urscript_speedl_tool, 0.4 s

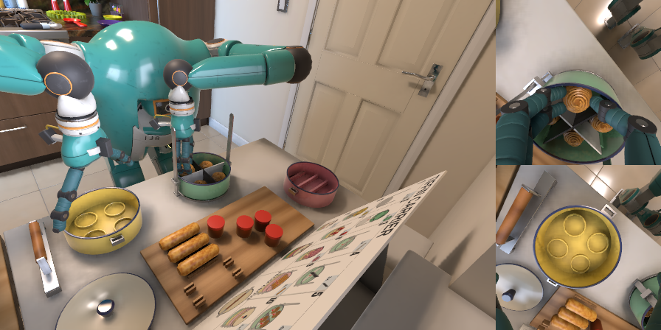R -257 383 396, 0 100 0, 15 0 99, 126, tips 0 -101 126, 12 101 129, -12 101 129. L -117 427 582, 8 99 -12, 6 12 99, 29, tips 0 23 145, 12 -23 146, -12 -23 146. Camera 1283, 7 57 82, 99 -12 0

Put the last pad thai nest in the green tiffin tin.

speedl(in_tool([0.005, -0.002, 0.104, 0.00, 0.00, 0.00]), a=5) # right
rq_move(0) # right
set_thumb([0.000, 0.018, 0.013]) # right
set_index([0.000, -0.015, 0.007]) # right
set_middle([0.000, -0.012, 0.007]) # right
speedl(in_tool([-0.001, -0.002, -0.015, 0.00, 0.00, 0.00]), a=5) # left
rq_move(188) # left
set_thumb([0.000, 0.021, 0.005]) # left
set_index([0.000, -0.018, 0.003]) # left
set_middle([0.000, -0.016, 0.003]) # left
